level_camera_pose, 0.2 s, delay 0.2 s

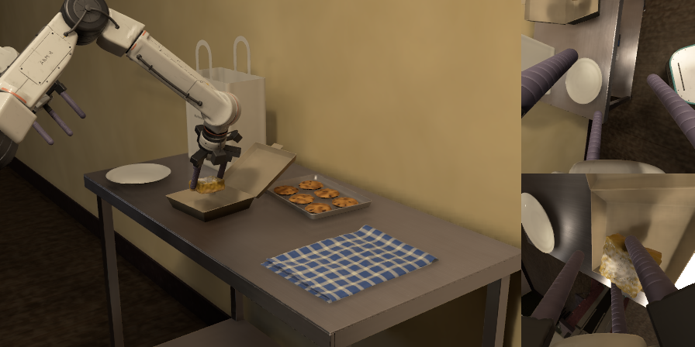R -167 600 1796, -26 87 42, 97 25 8, 72. L -561 495 1930, 65 74 -17, -55 30 -78, 116. Camera 688, 0 31 95, 100 2 0
R458650699474587542597525508072 L360624733565574483445530422116

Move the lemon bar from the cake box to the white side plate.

R445648715477588542597524503072 L360624733565574482445530422116
